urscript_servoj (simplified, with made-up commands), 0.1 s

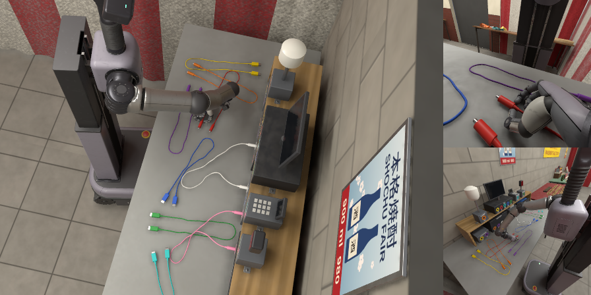R joints 78 -2 49 56 128 97 77, 363 -46 0, -15 -61 -77, -97 24 1, 6, tips 14 24 91, 15 49 92, 6 37 54, -9 33 50. Torso joints 794. Base. Camera 324 -1004 1816, 6 42 -91, 100 0 7
servoj([1.3612, -0.0341, 0.8521, 0.9724, 2.2393, 1.6913, 1.3378])
rq_move(236)
set_thumb([0.014, 0.024, 0.091])
set_index([0.015, 0.049, 0.092])
set_middle([0.006, 0.037, 0.054])
set_ring([-0.009, 0.033, 0.050])
set_torso([0.794])
set_base([0.000, 0.000, 0.0000])

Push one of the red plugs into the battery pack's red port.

servoj([1.3541, -0.0375, 0.8458, 0.9606, 2.2352, 1.6909, 1.3413])
rq_move(201)
set_thumb([0.014, 0.017, 0.091])
set_index([0.014, 0.058, 0.091])
set_middle([0.006, 0.037, 0.058])
set_ring([-0.008, 0.033, 0.052])
